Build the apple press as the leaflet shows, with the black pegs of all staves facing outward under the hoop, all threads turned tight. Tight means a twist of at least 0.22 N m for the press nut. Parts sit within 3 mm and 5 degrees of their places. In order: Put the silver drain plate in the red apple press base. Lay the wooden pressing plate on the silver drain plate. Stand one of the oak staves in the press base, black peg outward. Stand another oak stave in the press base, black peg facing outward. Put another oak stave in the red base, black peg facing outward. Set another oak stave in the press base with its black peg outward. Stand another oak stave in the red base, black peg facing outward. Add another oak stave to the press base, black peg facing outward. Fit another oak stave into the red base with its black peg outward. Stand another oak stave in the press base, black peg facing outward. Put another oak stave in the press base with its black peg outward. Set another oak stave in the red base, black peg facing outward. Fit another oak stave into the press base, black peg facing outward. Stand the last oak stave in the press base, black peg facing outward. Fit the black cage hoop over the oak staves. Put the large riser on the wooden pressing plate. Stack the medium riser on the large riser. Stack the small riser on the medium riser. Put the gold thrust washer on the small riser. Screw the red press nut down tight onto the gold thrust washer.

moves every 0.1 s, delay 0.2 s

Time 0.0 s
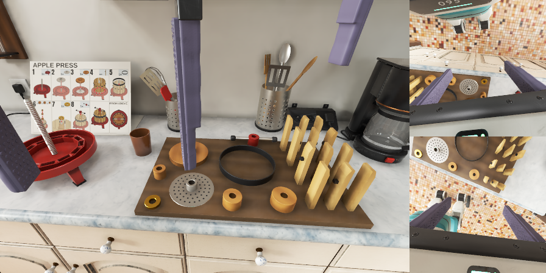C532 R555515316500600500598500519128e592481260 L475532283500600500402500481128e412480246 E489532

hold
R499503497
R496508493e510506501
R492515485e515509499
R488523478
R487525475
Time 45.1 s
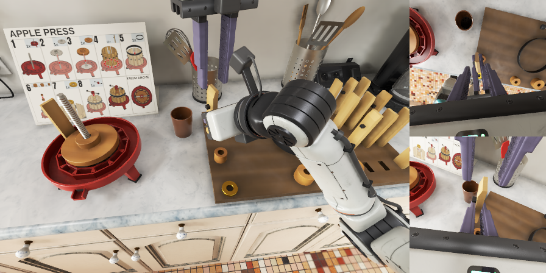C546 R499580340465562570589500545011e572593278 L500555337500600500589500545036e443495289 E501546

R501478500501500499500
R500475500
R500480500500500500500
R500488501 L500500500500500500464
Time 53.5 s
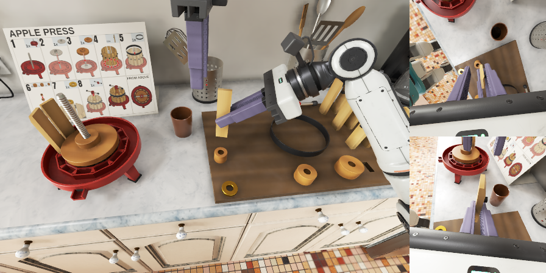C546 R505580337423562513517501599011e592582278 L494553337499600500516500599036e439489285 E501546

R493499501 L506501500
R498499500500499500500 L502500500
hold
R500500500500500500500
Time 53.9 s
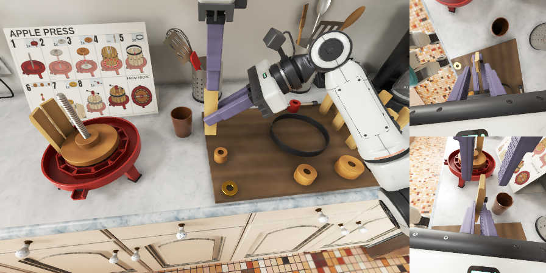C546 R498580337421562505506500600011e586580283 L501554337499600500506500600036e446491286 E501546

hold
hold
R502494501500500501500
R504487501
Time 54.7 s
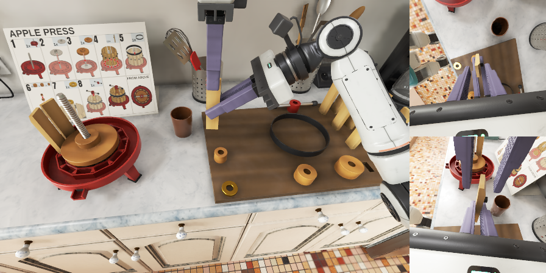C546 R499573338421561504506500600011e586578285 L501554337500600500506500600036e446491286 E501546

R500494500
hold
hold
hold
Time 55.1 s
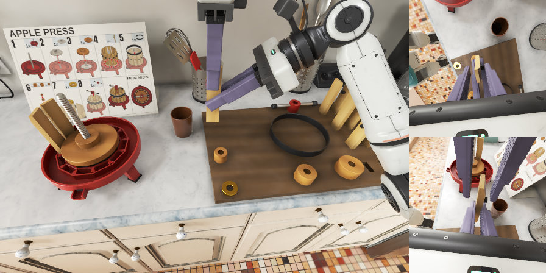C546 R499568338421561504506500600011e585574287 L501554337500600500506500600036e446491286 E501546

hold
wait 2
R500500500500500500523
hold
hold
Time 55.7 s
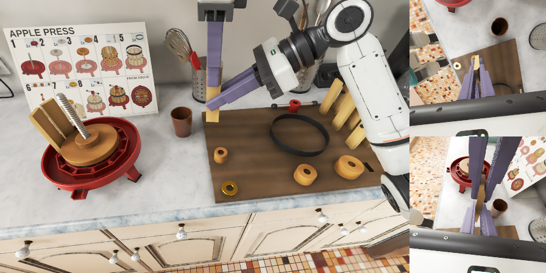C546 R499568337421561505506500600011e585574287 L501554337500600501506499600011e446491286 E501546

hold
hold
hold
R501500500 L498500500
R507500500 L491500501
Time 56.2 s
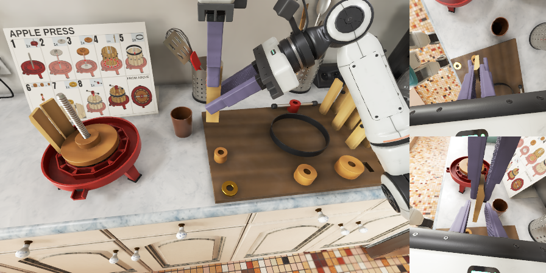C546 R499568337421561505506500600034e585574287 L501554337500600500506500600011e446491286 E501546

R517501499500501500500 L480500502500498500500
R533503498500505500500 L463502504500493500500
R547506499500510500500 L448504506500488500500
R556511499500517500500 L438505507500484499500e455493492
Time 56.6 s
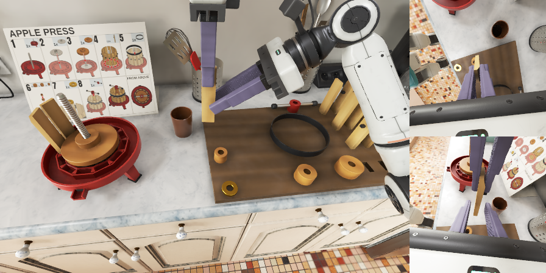C546 R502568337421561505506500600034e587575286 L496555337500600500505500600011e442490286 E501546

R561516500500523500500 L434507508499482500500e457495490
R564517499500526500500 L433507508499481501500e457501491
R564517499499526500500e536507443 L433507508500481501500e456509493
R564518499499526500500e529504444 L432508508500481501500e456513493
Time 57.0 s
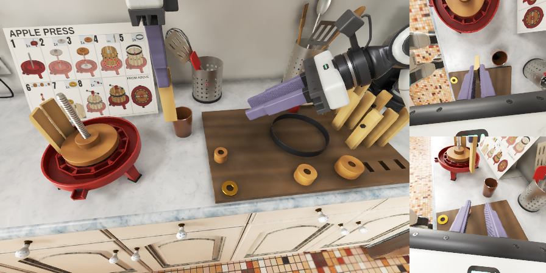C546 R526573337425561524531500595034e604580270 L471557341501600500482500598011e423488282 E501546

R565518500500526499500e524502443 L432508509500481501500e460516493
R566517499500526499500e517502446 L435507508500482501500e465517493
R566518498499526500500e507506451 L440507508500484501500e469518494
R567518498499527500500e499510456 L450505506500490501500
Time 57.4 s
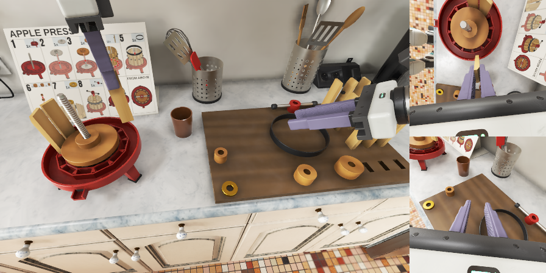C546 R554580336440561552565500576034e618582244 L441561344500600500455500589011e404493279 E501546

R567518498499527500500e493513462 L461504505
R564518497499525500500e490514470 L474503504
R560517497499524500500 L484502503e494507500
R550515497499520500500 L492501501
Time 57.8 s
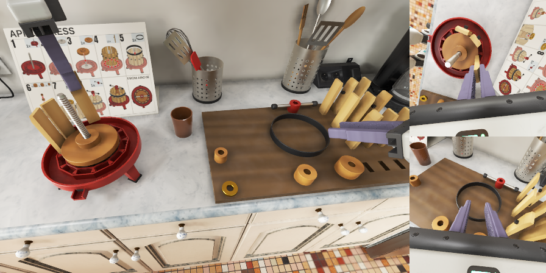C546 R583587335464561571589500545034e619585225 L419563347500600500441500581011e393499277 E501546

R539511497500516500500
R527508498500511500500
R516505499500506500500
R507503500499503499500
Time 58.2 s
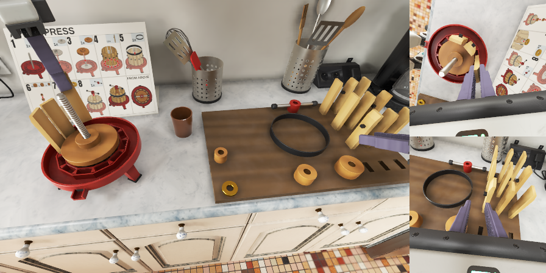C546 R604593334486561578599500517034e615590216 L415564348499600500442500581011e391501276 E501546

hold
R499500500500500500500
hold
R500501501
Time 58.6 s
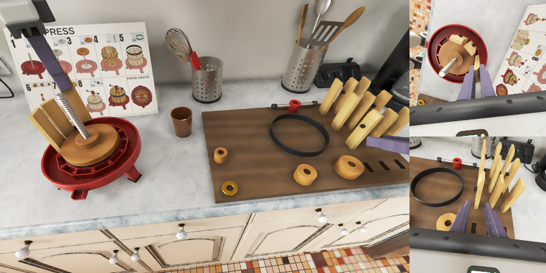C546 R609594334491562578599500511034e614590216 L415564348499600500442499581011e391501276 E501546

R500503505 L497503496
R499505511 L494507493500499499500
R498509518 L494513494
R497513523 L497519498e490512499
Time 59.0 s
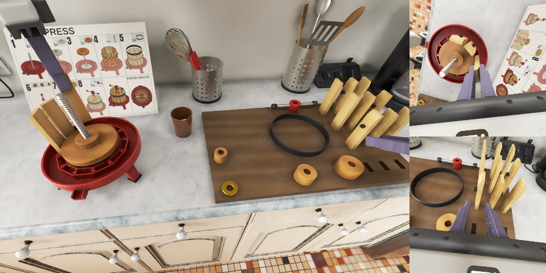C546 R608594334491561578599500511034e614591216 L415564347499600500442499581011e391501276 E501546

R497515523 L500520500e492514502
R498513520500501500466 L500517500e494511501
R498509514 L500512499
R499506508 L500509500
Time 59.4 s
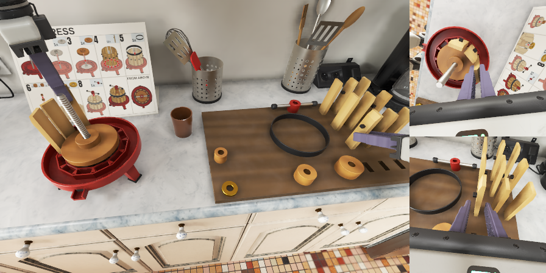C546 R607600343491562578599500511034e614591222 L413571345500600500441500581011e386505275 E501546

R499503503 L500505500500500500500
R500501501 L500502500
hold
hold
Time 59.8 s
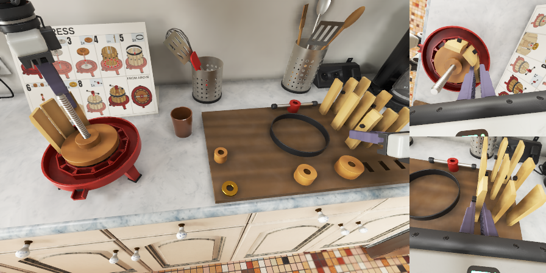C546 R607603348492562578599500510011e614591226 L413575345500600500441500581011e386507275 E501546

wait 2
R500494500 L501500500500500500516
R500485500
R499472500
R496465500 L500499500
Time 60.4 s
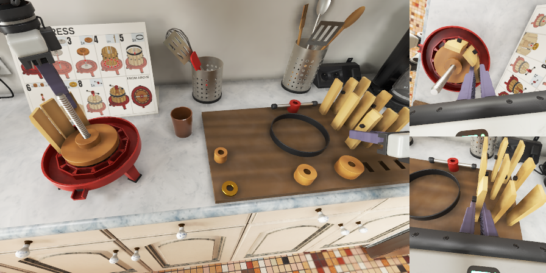C546 R607603348492562578599500510011e614591226 L413575345500600500441500581011e385507275 E501546

R484469499 L499492500
R471479497500499500500 L500481500
R457487496500497500500 L501466500500501500500
R446493496500494500500 L504456499500502500500
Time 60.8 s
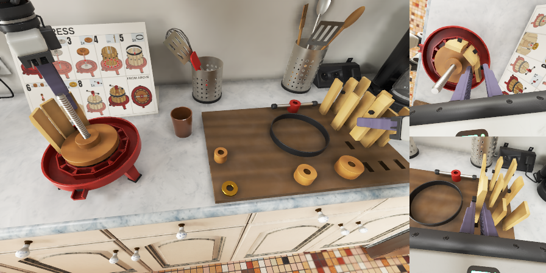C546 R604589347492562578599500510011e618586231 L413574345500600500441500581027e386507275 E501546

R440495496501490500500 L518460495500508500500
R438496496500487501500 L534472490500515500500
R437496496500486501500e489506524 L549486486500522500500
R437496495500486501500e485507527 L559496483500526500500
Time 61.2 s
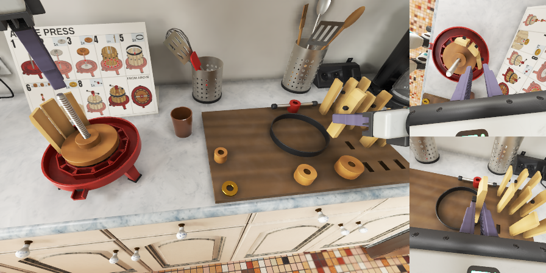C546 R585586346488562578599499516011e617586237 L414560345500600501443500582027e389501275 E501546

R437495495500486501500e483506528 L564501482499528500500
R437495496500486500500 L565501481499529500500
R438496496500486500500 L565500481500529500500
R438495495500486501500 L564500483500529499500e532492513
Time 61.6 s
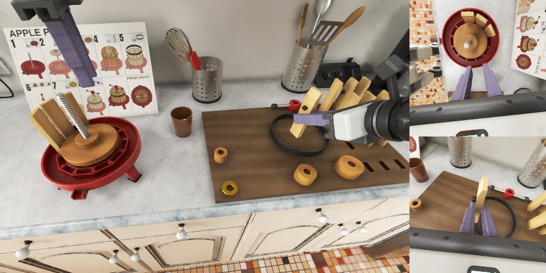C546 R558584344472562574593500535011e611589248 L437554339500600501474499597027e396497277 E501546

R438495494500486501500 L565500488499529499500
R439495495500487501500 L565500495499529499500
R444496496500488500500 L563501504500528499500
R450496495500488500500 L557501511500527499509
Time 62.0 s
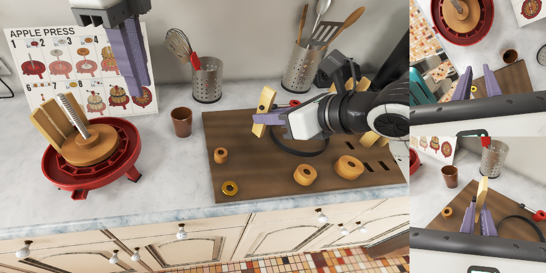C546 R527582342456562565583500556011e600590263 L469554331499600500524500597027e411494284 E501546

R459496496500490501500 L547500514501522499500
R468498497500493501500 L536500514501516499500
R478498498500495500500 L523500511501511500500
R487498498 L514500508501507500500
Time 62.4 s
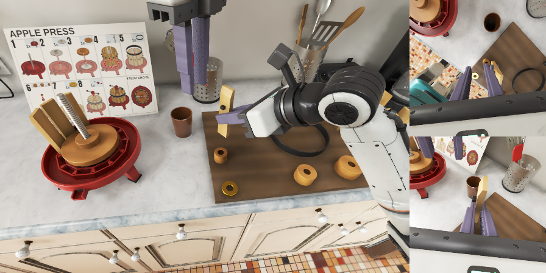C546 R505580340446562557572500569011e588590273 L493555334500600500560501580036e433497291 E501546

R495499499500499501500
L501500501
hold
hold
